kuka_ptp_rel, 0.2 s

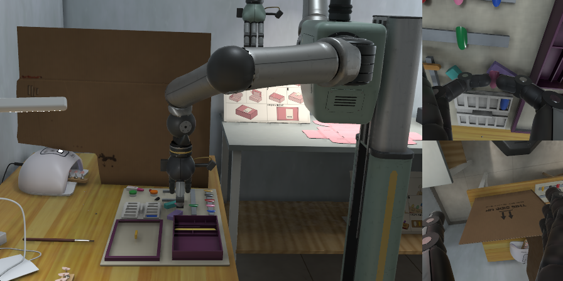R joints 10 135 42 139 -71 65 75, 279 -251 433, 0 0 -100, 0 100 0, 126, tips 0 -75 145, 23 74 147, 0 74 147, -23 74 147. L joints 91 38 -110 107 -69 -5 72, 481 180 35, 0 -4 -100, -8 100 -4, 5, tips 0 13 128, 23 -94 136, 0 -10 130, -23 -91 138. Torso joints 683. Base. Camera 385 1426 565, 1 -96 -27, -100 -2 3

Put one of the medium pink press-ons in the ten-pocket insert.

R: PTP_REL {A1 0.09, A2 -0.05, A3 0.02, A4 0.06, A5 -0.04, A6 0.05, A7 0.01}
L: PTP_REL {A1 -0.17, A2 -2.25, A3 0.36, A4 -8.49, A5 0.13, A6 2.92, A7 -5.65}
L: GRIP(2.4)
